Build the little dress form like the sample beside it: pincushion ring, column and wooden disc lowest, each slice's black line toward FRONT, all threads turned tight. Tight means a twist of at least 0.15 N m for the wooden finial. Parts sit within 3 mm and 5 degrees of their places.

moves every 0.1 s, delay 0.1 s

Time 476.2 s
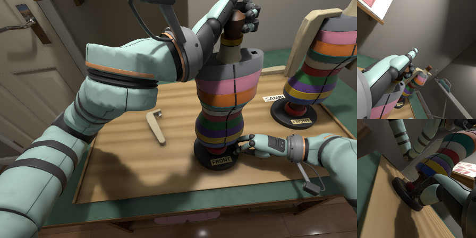C550 R530605308439575524429434526000t511543601i519542606m502547607e597608229 L528524310599500490490500401000t553419567i519454570m504457568e431573311 E518531

Lt498499500i500501497
Lt498499500
Lt497499499
Lt498499499i500501497m500501497
Lt498499499i500502497
Lt497499499i500502496m500501496
Li500502496m500501495
Li500502495
Lt499500500i500502495m500501495
Li500502495m500501494
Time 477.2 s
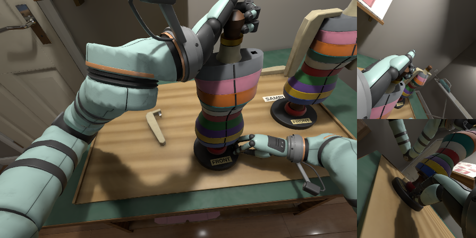C550 R530605308439575524429434526000t511543601i519542606m502547607e597608228 L528524310599500490490500401000t546416565i519456568m504459566e431573311 E518531

Li500502495m500501494
Lm500501494
Li500502495m500501494
Lm500501494
hold
Li500502495m500501494
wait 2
L499500500500501500500m500501494
L499500499500506501500
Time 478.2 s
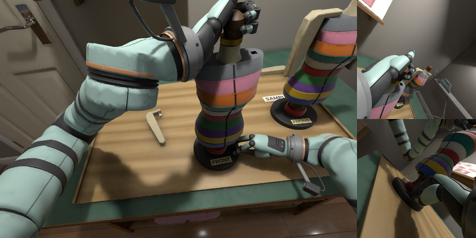C550 R530605308439575524429434526000t511543601i519542606m502547607e597608228 L528524310599500490490500401000t546416565i519457567m504462564e431573311 E518531

L498500497499512501500
L497500496499514500500m500501494
L497500497500515500500
L498500497500515500500i500502494m500500494
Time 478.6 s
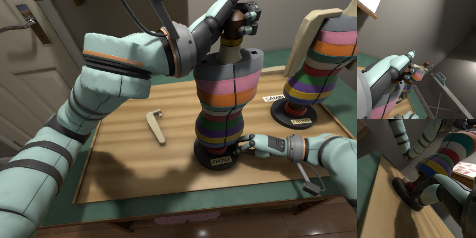C550 R530605308439575524429434526000t511543601i519542606m502547607e597608229 L528524308597501476476499403000t546416565i519458567m504463563e426573310 E518531

L497500497500515500500m500500494
L497500497500516500500
L497500497499515499500m500500494
L496500497499515499500
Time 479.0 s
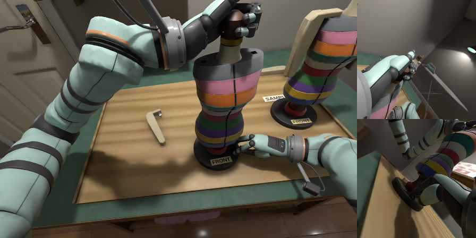C550 R530605308439575524429434526000t511543601i519542606m502547607e597608228 L526524306590501456456500410000t546416565i518458567m504464562e420571309 E518531

L496500498500515500500
L496500498500515500500
L496500498499515500500
L496500499499516500500m500500494
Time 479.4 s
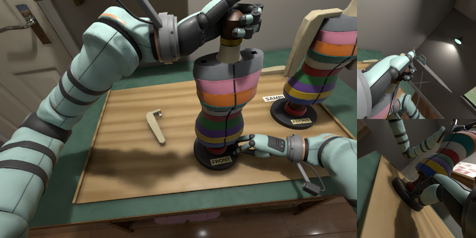C550 R530605308439575524429434526000t511543601i519542606m502547607e597608229 L525524304578501438438500422000t546416565i518458567m504464562e417569309 E518531

L495500499500516500500m500500494
L495500499500515500500m500500494
L495499499499515500500m500500493
L495499499499515499500
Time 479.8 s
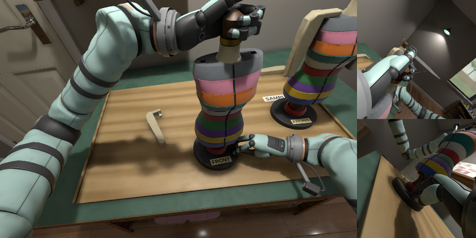C550 R530605308439575524429434526000t511543601i519542606m502547607e597608229 L522524303563501422422499437000t546416565i518458567m504465561e422572309 E518531

L495499500500515499500
L494499500500516500500
L494499500500515500500
L496499501500509500500i500502494
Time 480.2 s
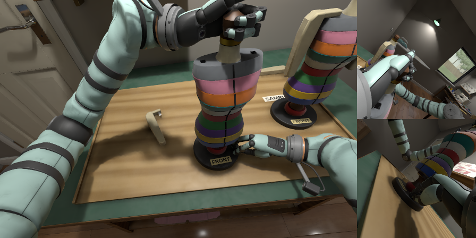C550 R530605308439575524429434526000t511543601i519542606m502547607e597608229 L520524302544500410410499456000t546416565i518458567m504466560e428574310 E518531

Lm500499493
L498499501
L498499501501501500500
hold
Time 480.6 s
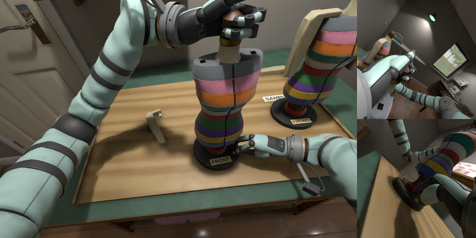C550 R530605308439575524429434526000t511543601i519542606m502547608e597608228 L519524301538499407407499462000t546416565i518458567m504467559e430574310 E518531

hold
L499499502i500501496m500499497
Lt504501501i500497503m500494510
Lt507503502i500492510m500484521
Lt507503502i501489511m500480523
